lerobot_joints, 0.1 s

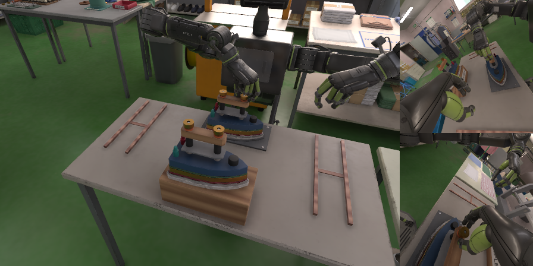R joints 125 31 -99 111 124 -51 -5, 358 22 178, 0 1 -100, 15 99 1, 32, tips 15 23 125, 24 70 125, 6 70 125, -10 40 66, -21 39 59. L joints 114 64 -82 84 135 -87 -37, 439 279 252, -3 -20 -98, -33 93 -18, 32, tips 16 -23 124, 24 -70 126, 6 -70 125, -10 -40 66, -21 -39 60. Torso joints 235. Base. Camera 1165 142 667, -72 -26 -64, -34 94 0
{"right_j1.pos": 124.6, "right_j2.pos": 31.4, "right_j3.pos": -99.0, "right_j4.pos": 111.3, "right_j5.pos": 123.8, "right_j6.pos": -51.3, "right_j7.pos": -5.2, "right_grip.pos": 33, "right_thumb_x.pos": 15.1, "right_thumb_y.pos": 23.3, "right_thumb_z.pos": 124.6, "right_index_x.pos": 23.6, "right_index_y.pos": 70.4, "right_index_z.pos": 125.1, "right_middle_x.pos": 6.0, "right_middle_y.pos": 70.3, "right_middle_z.pos": 125.5, "right_ring_x.pos": -9.6, "right_ring_y.pos": 40.0, "right_ring_z.pos": 65.8, "right_little_x.pos": -21.4, "right_little_y.pos": 39.5, "right_little_z.pos": 59.3, "left_j1.pos": 113.6, "left_j2.pos": 64.4, "left_j3.pos": -82.5, "left_j4.pos": 84.1, "left_j5.pos": 134.7, "left_j6.pos": -87.4, "left_j7.pos": -37.5, "left_grip.pos": 33, "left_thumb_x.pos": 15.5, "left_thumb_y.pos": -23.4, "left_thumb_z.pos": 124.3, "left_index_x.pos": 23.6, "left_index_y.pos": -70.4, "left_index_z.pos": 125.7, "left_middle_x.pos": 5.8, "left_middle_y.pos": -70.5, "left_middle_z.pos": 125.1, "left_ring_x.pos": -9.6, "left_ring_y.pos": -40.1, "left_ring_z.pos": 66.1, "left_little_x.pos": -20.9, "left_little_y.pos": -39.2, "left_little_z.pos": 59.7, "t1.pos": 235.2, "forward.pos": 0.0, "left.pos": 0.0, "turn_left.pos": 0.0}

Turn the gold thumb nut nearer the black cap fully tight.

{"right_j1.pos": 124.7, "right_j2.pos": 31.4, "right_j3.pos": -99.2, "right_j4.pos": 111.4, "right_j5.pos": 123.7, "right_j6.pos": -51.2, "right_j7.pos": -5.1, "right_grip.pos": 31, "right_thumb_x.pos": 15.0, "right_thumb_y.pos": 26.3, "right_thumb_z.pos": 124.6, "right_index_x.pos": 23.6, "right_index_y.pos": 68.4, "right_index_z.pos": 125.1, "right_middle_x.pos": 6.0, "right_middle_y.pos": 67.8, "right_middle_z.pos": 125.5, "right_ring_x.pos": -9.7, "right_ring_y.pos": 40.0, "right_ring_z.pos": 65.7, "right_little_x.pos": -21.2, "right_little_y.pos": 39.5, "right_little_z.pos": 59.0, "left_j1.pos": 113.6, "left_j2.pos": 64.4, "left_j3.pos": -82.5, "left_j4.pos": 84.1, "left_j5.pos": 134.6, "left_j6.pos": -87.4, "left_j7.pos": -37.5, "left_grip.pos": 34, "left_thumb_x.pos": 16.2, "left_thumb_y.pos": -22.7, "left_thumb_z.pos": 125.1, "left_index_x.pos": 23.7, "left_index_y.pos": -70.4, "left_index_z.pos": 125.7, "left_middle_x.pos": 6.0, "left_middle_y.pos": -71.2, "left_middle_z.pos": 125.7, "left_ring_x.pos": -9.7, "left_ring_y.pos": -40.0, "left_ring_z.pos": 65.8, "left_little_x.pos": -21.1, "left_little_y.pos": -39.3, "left_little_z.pos": 59.3, "t1.pos": 235.2, "forward.pos": 0.0, "left.pos": 0.0, "turn_left.pos": 0.0}
